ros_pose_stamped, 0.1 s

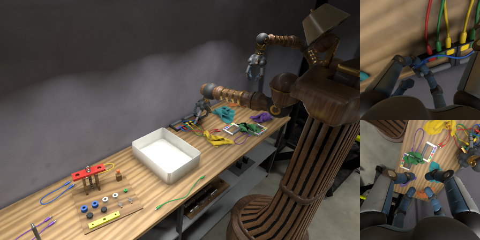R 538 -126 486, 0 0 -100, 98 -20 0, 44, tips 0 -32 178, 31 0 179, 0 31 178, -32 0 179. L 854 83 47, 21 12 -97, -55 83 -2, 163, tips 0 148 155, 13 1 177, 0 -34 132, -14 -1 177. Base. Camera -480 1331 1170, 66 -52 -54, -59 -81 5
right_pose: {position: {x: 0.5379, y: -0.1256, z: 0.4857}, orientation: {x: 0.776, y: 0.631, z: 0.000, w: 0.001}}
right_gripper: {position: 0.0435}
right_thumb: {thumb_x: 0.0000, thumb_y: -0.0317, thumb_z: 0.1785}
right_index: {index_x: 0.0315, index_y: -0.0001, index_z: 0.1786}
right_middle: {middle_x: 0.0002, middle_y: 0.0314, middle_z: 0.1785}
right_ring: {ring_x: -0.0317, ring_y: -0.0001, ring_z: 0.1787}
left_pose: {position: {x: 0.8542, y: 0.0825, z: 0.0467}, orientation: {x: -0.288, y: 0.950, z: 0.025, w: 0.119}}
left_gripper: {position: 0.1628}
left_thumb: {thumb_x: 0.0000, thumb_y: 0.1482, thumb_z: 0.1546}
left_index: {index_x: 0.0133, index_y: 0.0012, index_z: 0.1768}
left_middle: {middle_x: 0.0001, middle_y: -0.0342, middle_z: 0.1323}
left_ring: {ring_x: -0.0137, ring_y: -0.0007, ring_z: 0.1769}
base: {forward: 0.0000, left: 0.0000, turn_left: 0.000}

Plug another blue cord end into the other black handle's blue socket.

right_pose: {position: {x: 0.5363, y: -0.1257, z: 0.4863}, orientation: {x: 0.776, y: 0.631, z: 0.000, w: 0.002}}
right_gripper: {position: 0.0436}
right_thumb: {thumb_x: 0.0000, thumb_y: -0.0318, thumb_z: 0.1785}
right_index: {index_x: 0.0313, index_y: -0.0001, index_z: 0.1788}
right_middle: {middle_x: 0.0002, middle_y: 0.0315, middle_z: 0.1785}
right_ring: {ring_x: -0.0318, ring_y: 0.0000, ring_z: 0.1787}
left_pose: {position: {x: 0.8480, y: 0.0820, z: 0.0506}, orientation: {x: -0.354, y: 0.928, z: 0.026, w: 0.111}}
left_gripper: {position: 0.1626}
left_thumb: {thumb_x: 0.0000, thumb_y: 0.1484, thumb_z: 0.1545}
left_index: {index_x: -0.0016, index_y: 0.0003, index_z: 0.1675}
left_middle: {middle_x: 0.0001, middle_y: -0.0343, middle_z: 0.1323}
left_ring: {ring_x: 0.0019, ring_y: 0.0005, ring_z: 0.1674}
base: {forward: -0.0001, left: 0.0000, turn_left: 0.000}
